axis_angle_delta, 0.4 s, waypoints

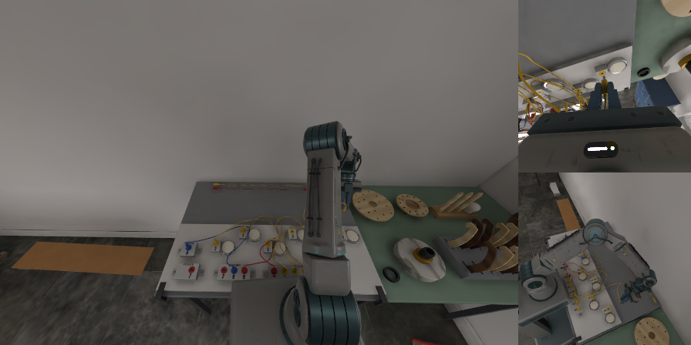R 432 -273 135, -57 3 -82, -25 -96 13, 10. Base. Camera 6 144 784, 72 -5 -69, -7 -100 0

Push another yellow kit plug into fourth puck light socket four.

position: -2.5 1.0 -4.0; rotation: 0.63 0.49 0.60 13.7; gripper: 0.0
